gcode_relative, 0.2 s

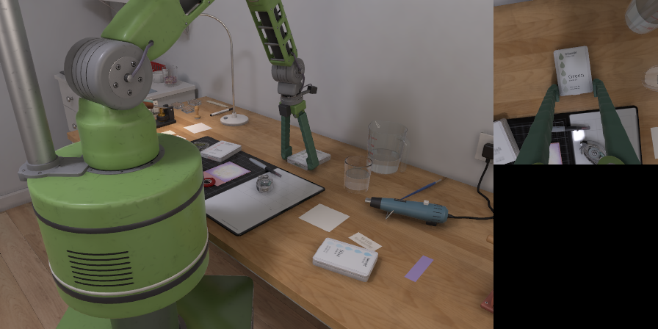R 578 -406 776, 15 -14 -98, -70 -72 0, 95. Camera -719 -315 1385, 90 6 -44, 6 -100 -2

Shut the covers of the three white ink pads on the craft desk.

G91 G1 X0.0 Y-0.2 Z-5.2 A0.0 B0.0 C0.0 S92.6
